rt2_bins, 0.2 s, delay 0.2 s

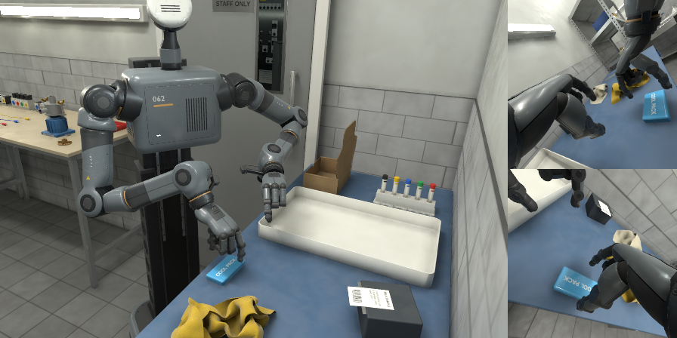R 473 -14 65, -1 0 -100, 92 38 -1, 50, tips 17 2 124, 28 91 125, 6 44 75, -13 40 67. L 457 131 128, 51 -25 -82, -74 36 -57, 33, tips 17 -12 124, 27 -80 125, 6 -44 75, -13 -40 66. Base. Camera 1220 -347 639, -81 45 -38, 48 88 2

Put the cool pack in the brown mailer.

0 127 128 116 128 128 128 124 128 128 128 128 128 128 128 128 128 128 128 128 128 128 128 128 128 128 169 128 128 128 128 128 128 128 128 128 128 128 128 128 128 128
